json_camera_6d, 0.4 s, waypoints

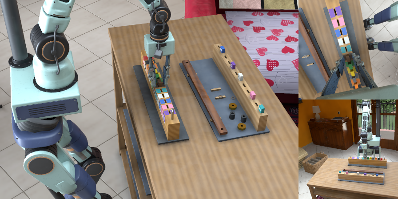R 37 -72 1754, 2 77 64, -98 15 -15, 30. Base. Camera 1169, -1 -77 -63
{"arm": {"position": [0.037, -0.072, 1.754], "rotation": [0.209, 0.620, -0.756, -0.978, 0.145, -0.151], "gripper": 0.030}, "base": [0.000, 0.000, 0.000]}

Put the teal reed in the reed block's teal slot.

{"arm": {"position": [0.052, -0.101, 1.722], "rotation": [0.210, 0.619, -0.757, -0.978, 0.145, -0.153], "gripper": 0.030}, "base": [0.000, 0.000, 0.000]}
